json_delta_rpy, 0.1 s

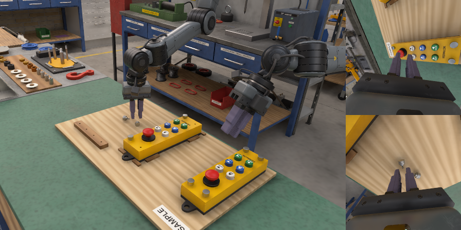R 523 -72 50, 1 -1 -100, 96 -27 1, 16. L 429 325 174, 53 -2 -85, -83 21 -52, 18. Base. Camera 911 820 565, -46 -75 -47, -87 50 5

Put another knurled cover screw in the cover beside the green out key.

{"right": {"position": {"x": -0.1, "y": 0.1, "z": -5.9}}, "left": {"position": {"x": 0.0, "y": -11.0, "z": 1.4}, "rotation": {"roll": 1.4, "pitch": -0.8, "yaw": -7.3}, "grip": 0.41}}
